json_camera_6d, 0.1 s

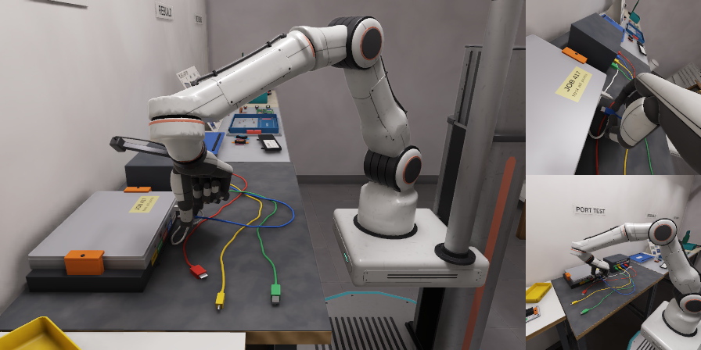R -152 100 824, -5 93 37, 15 -36 92, 0, tips 24 52 154, 26 83 156, 9 64 89, -15 60 80, -31 59 72. Base. Camera 417, 0 -94 -35
{"arm": {"position": [-0.152, 0.100, 0.824], "rotation": [-0.988, -0.098, 0.118, 0.146, -0.365, 0.920], "gripper": 0.000, "thumb": [0.024, 0.052, 0.154], "index": [0.026, 0.083, 0.156], "middle": [0.009, 0.064, 0.089], "ring": [-0.015, 0.060, 0.080], "little": [-0.031, 0.059, 0.072]}, "base": [0.000, 0.000, 0.000]}

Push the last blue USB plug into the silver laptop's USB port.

{"arm": {"position": [-0.152, 0.100, 0.824], "rotation": [-0.988, -0.101, 0.117, 0.146, -0.365, 0.920], "gripper": 0.000, "thumb": [0.026, 0.065, 0.148], "index": [0.028, 0.070, 0.149], "middle": [0.009, 0.064, 0.088], "ring": [-0.015, 0.060, 0.080], "little": [-0.031, 0.059, 0.072]}, "base": [0.000, 0.000, 0.000]}
